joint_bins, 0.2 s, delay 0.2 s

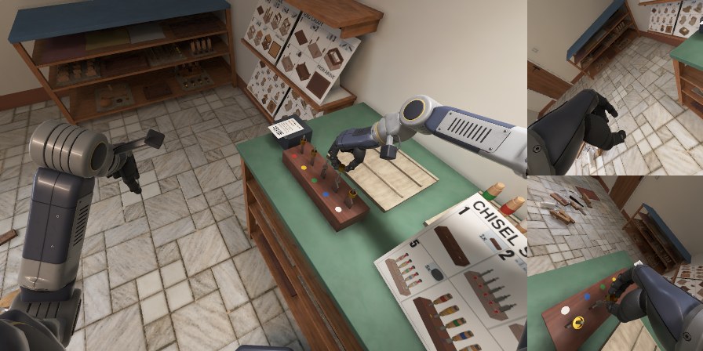R joints 42 93 -110 66 132 -46 -54, 595 -196 172, 0 0 -100, 51 86 0, 12, tips 15 34 124, 23 60 125, 6 61 125, -10 43 56, -22 42 51. L joints 53 42 -47 118 18 -110 33, 460 308 243, 0 0 -100, -91 -42 0, 17, tips 15 -25 125, 15 -69 126, 6 -43 74, -10 -41 66, -21 -39 59. Torso joints 611. Base. Camera 111 3 688, 65 3 -76, 4 -100 0

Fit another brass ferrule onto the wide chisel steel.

129 125 129 128 128 129 126 0 128 128 128 128 128 128 128 128 128 128 128 128 128 128 128 128 128 128 128 128 128 128 44 128 128 128 128 128 128 128 128 128 128 128 128 128 128 128 128 128 128 128
